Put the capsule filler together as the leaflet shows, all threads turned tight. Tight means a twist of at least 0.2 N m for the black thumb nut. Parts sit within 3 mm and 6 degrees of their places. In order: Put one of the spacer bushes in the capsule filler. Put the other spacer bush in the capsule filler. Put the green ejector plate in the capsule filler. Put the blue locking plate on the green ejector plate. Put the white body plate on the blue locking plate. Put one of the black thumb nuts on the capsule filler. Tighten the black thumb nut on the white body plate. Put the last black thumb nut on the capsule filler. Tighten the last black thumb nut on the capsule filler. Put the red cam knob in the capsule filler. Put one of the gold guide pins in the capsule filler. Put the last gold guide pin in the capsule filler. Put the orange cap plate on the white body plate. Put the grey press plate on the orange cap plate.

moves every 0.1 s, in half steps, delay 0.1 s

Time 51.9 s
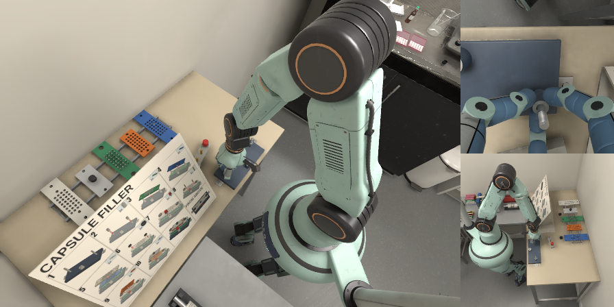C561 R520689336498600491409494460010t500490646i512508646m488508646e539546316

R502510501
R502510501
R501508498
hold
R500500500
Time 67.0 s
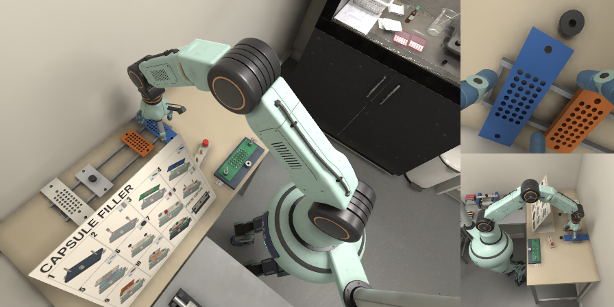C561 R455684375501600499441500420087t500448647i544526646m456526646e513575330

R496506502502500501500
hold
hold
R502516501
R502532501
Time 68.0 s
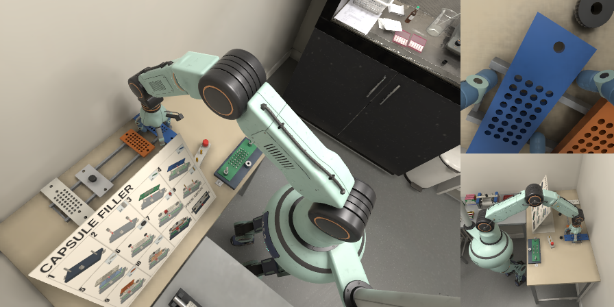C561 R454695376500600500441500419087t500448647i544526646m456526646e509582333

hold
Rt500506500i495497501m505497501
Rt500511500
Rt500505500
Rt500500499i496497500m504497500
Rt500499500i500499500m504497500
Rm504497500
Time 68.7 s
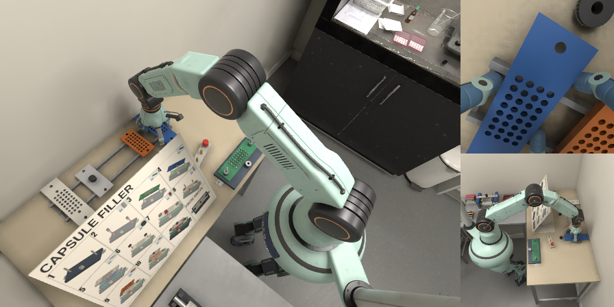C561 R454695376500600500441500419076t500453647i539523647m461523647e509582333

Rt500503500i497498499m503498499
Rt500508499i491495498m508495498
Rt500512498i485491497m513492497
Rt500513498m513491497
R500498500t500515497i489491498m511490497
R500494500t500516497i494492498
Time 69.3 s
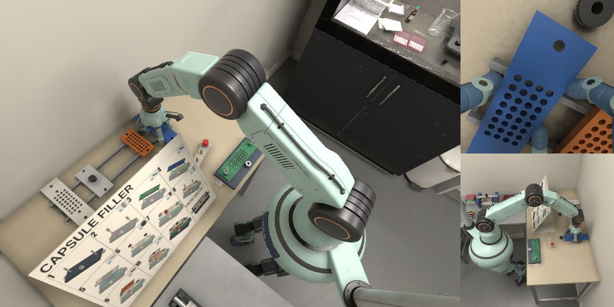C561 R454695376500600500441500419065t500454647i531521646m469521646e509582333

R501486498t500515498m507490498
R507468498500506500500i495490498m506489498
R516452495500516500500
R543444485500534500500
R573444474500550500500
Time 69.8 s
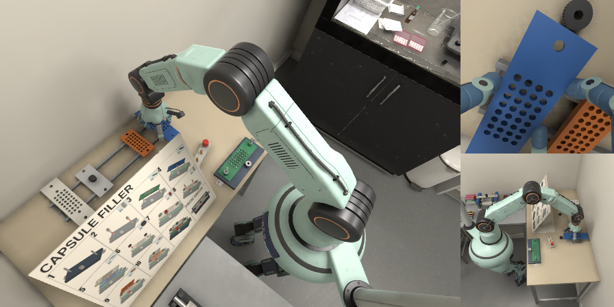C561 R456687375500600500434500425064t500454647i531520646m469521646e512577331

R594452467500562500500t500515497i496490498m505488497
R602466463498568499500
R604476462498572499500
R606482463498574499500
R607486462498574499500i497490498m504489498
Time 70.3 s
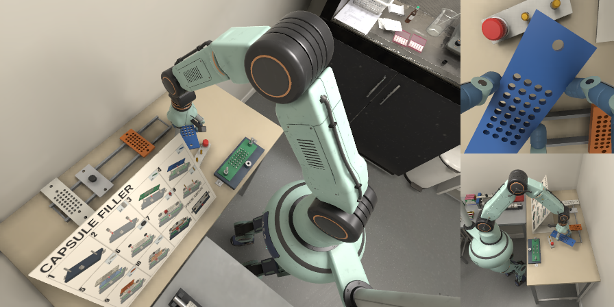C561 R482677366499600500403499477064t500453647i531520646m469520646e527557323

R607488462498574499500
R607492462498572499500
R606494463500566497500i498490499m503489498
R604500462500560497500
R599506463498552499500
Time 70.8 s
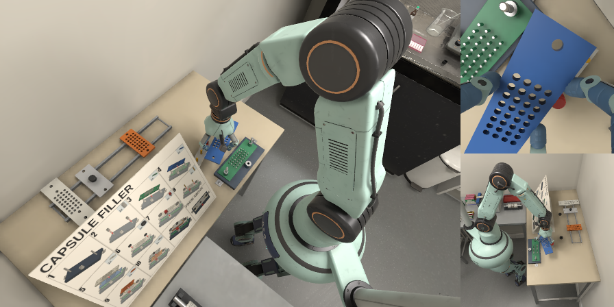C561 R511675355499600500409499542065t500453647i532519646m468520646e543544315

R576516474498532499500
R548522485500512497500
R523516492
hold
hold
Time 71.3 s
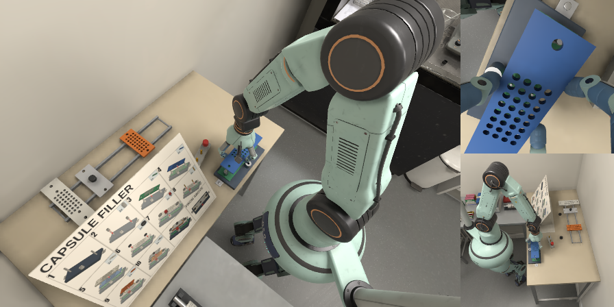C561 R526679350500600500420500559065t500453647i532519646m468519646e549541313

hold
hold
R497502500
R496504499
R494506501
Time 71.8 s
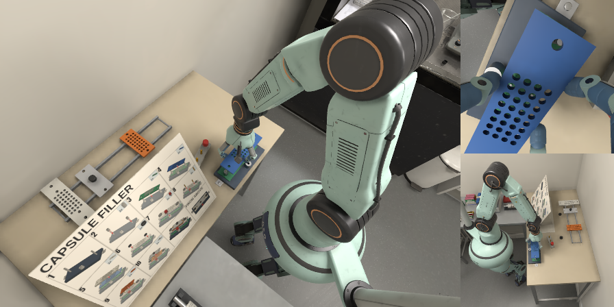C561 R526679350500600500419500559065t500453647i532519646m468519646e548541313

R494506501500502497500
R496506499
R498508499500500500500
R501510498
R503510500
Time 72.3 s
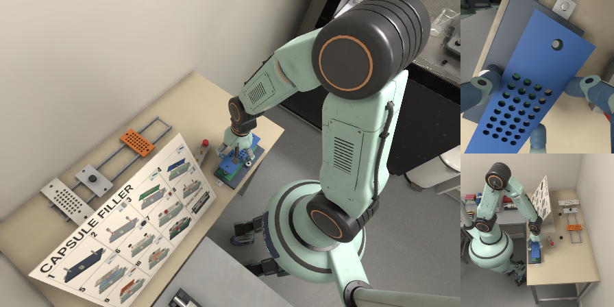C561 R525681350501600500420501560065t500453647i532519646m468519646e546542314

R502510501
R500510500
R500510500
R500508500
R499506502
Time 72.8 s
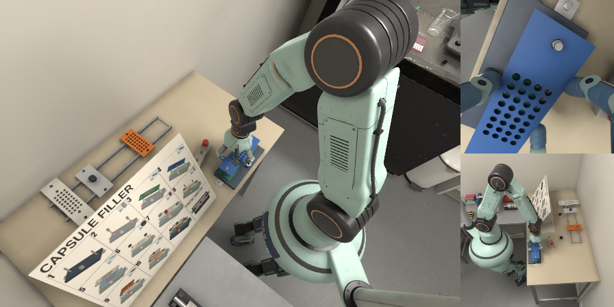C561 R525684350501600499420501560065t500453647i532519646m468519646e545544316

hold
R500502500
R503502500
R503502500
R501502498
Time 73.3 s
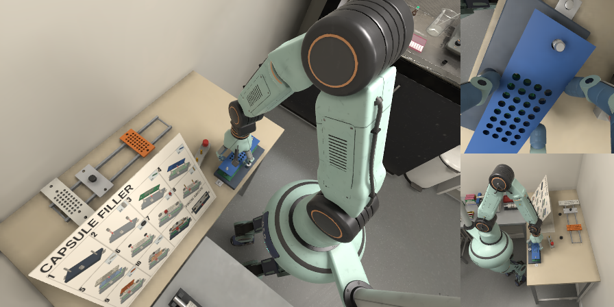C561 R525685350501600500420501560065t500453647i532519646m468520646e544544317

R500502497
R497502498
R497502500
hold
R502504501
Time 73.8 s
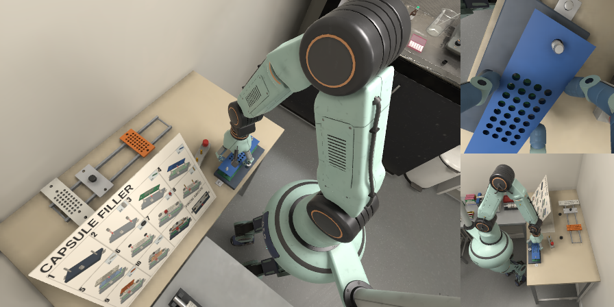C561 R524685350501600500420501560065t500452647i532519646m468519646e543545318

R503508500
R501508498
R500508500
R500508500
R500508500
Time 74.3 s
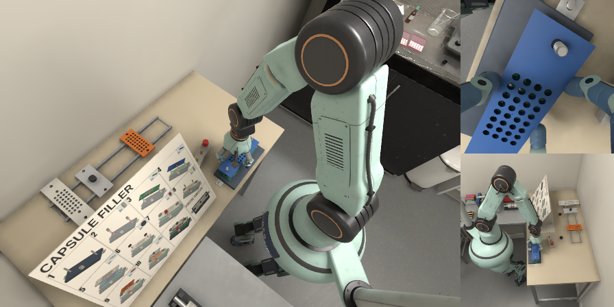C561 R525687350501600499420501560065t500452647i532519646m468519646e542546319

R500510500
R500510500
hold
R500500500
hold
hold
Ri499491498m504489498
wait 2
R500500500t500514498i499492499m503491499
R500498500t500506500i499497500m501496500
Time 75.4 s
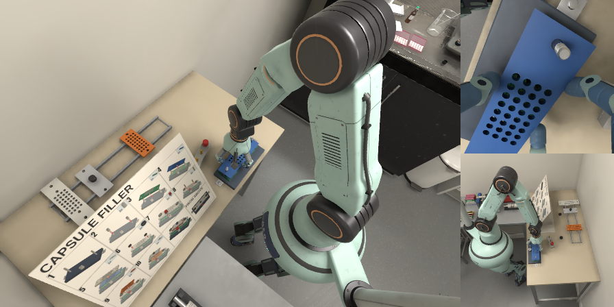C561 R525689350501600499420501560065t500452647i532519646m469519646e541547320

Rt500499500i501500500m499500500
R500492500t500497500i502501500m498501500
R498474503500502500500t500496500i504502500m496502500
R490456507500504500500t500492500i513507500m487506500
R467448525500512500500t500495499
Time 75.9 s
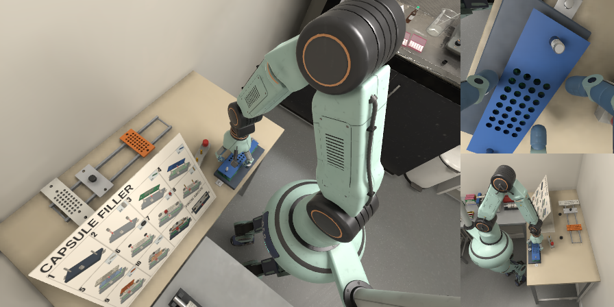C561 R524685350501600500420501560072t500448647i535521646m466521646e543545319

R443452545500520500500t500501499i508504500
R425464559500526500500t500504500
R417474563500528500500m499500500
R414480561499530502500
R410482556500532503500i501500501
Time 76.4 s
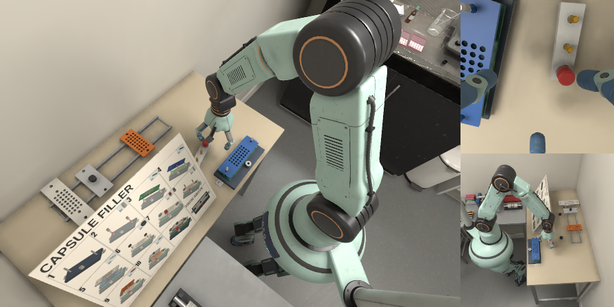C561 R507674364501600499435501576088t500448647i544526646m455526646e542546318

R403486538502532501500
R397490516502534501500
R396494493500534503500
R396498476500536503500
R402504461500536503500
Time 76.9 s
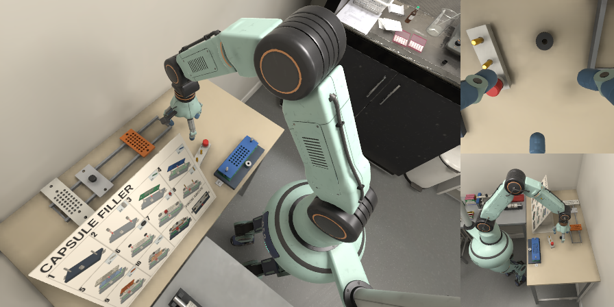C561 R476671368500600500466501594088t500448647i545526647m455526646e527556322

R407508452500536503500
R410508444500536503500
R413508436499536502500
R418510433499536502500
R419512431500538503500
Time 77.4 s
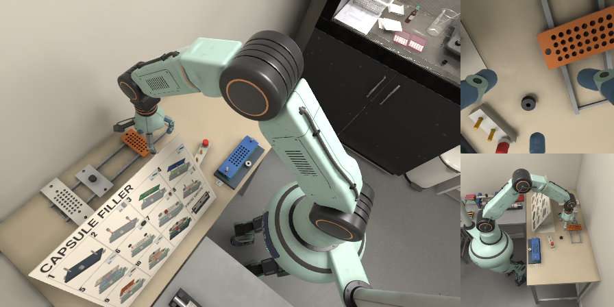C561 R454673354500600500496500600088t500448647i545526647m455526646e518562318

R420512427499538504500
R423514426498534503500
R423514426499534502500
R423514426499534502500
R424512425499532502500
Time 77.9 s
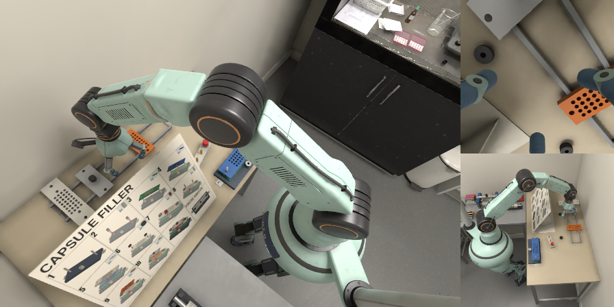C561 R433676335498600500529500596088t500448647i545526647m455526646e506571310

R424512425499530502500
R424514425500528503500
R424514425500528503500
R424516427499524502500
R429520431499516502500
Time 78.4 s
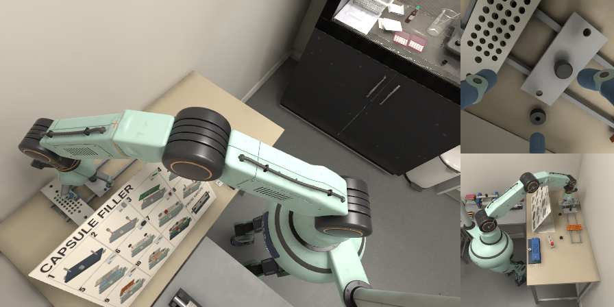C561 R412680314498600501554501584088t500448647i545526647m455526646e495587301

R445526447499508502500
R462528464
R480518483
hold
R500500500
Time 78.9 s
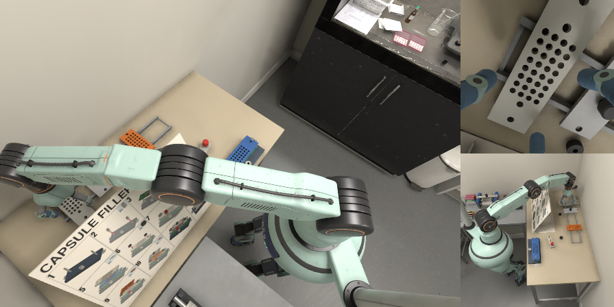C561 R401685304497600500559501581088t500448647i545526647m455526646e488608295

hold
hold
R502506501
R506514502
R506524502
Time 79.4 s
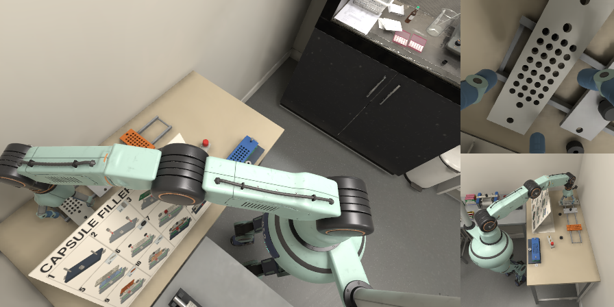C561 R401687304497600500559501581088t500448647i545526647m455526646e488608295

R505530504
R503530502
R500520500
R498510499
hold
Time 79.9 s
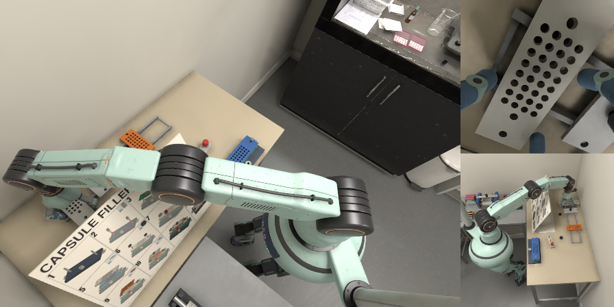C561 R402693304497600500559501581088t500448647i545526647m455526646e488609296

hold
Rt500506500i495498500m505497501
Rt500512500i490495500m510494501
Ri490495500
Rt500502499i496498499m504498499
Rt500506498i493494498m509494498
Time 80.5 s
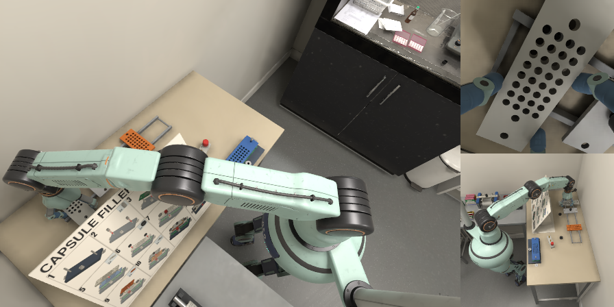C561 R402693304497600500559501581074t500455647i538523647m461524647e487609296

Rt500512497i487491496m514490496
Rt500513498i488491497
R500494500t500517497i485489496m515489496
R502484501t500518497i489490498m512489497
R503466502500498500500t500517497i489490497m512490497
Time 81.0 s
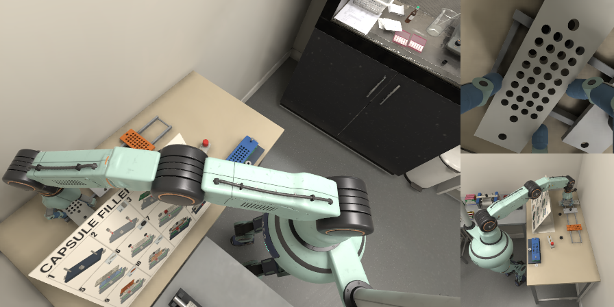C561 R402692304497600500559501581063t500455646i531522645m470521645e487609295

R509450509500494500500m509490497
R527440527500486500500
R547440547500478500500
R566454563500474500500
R575474570500472500500
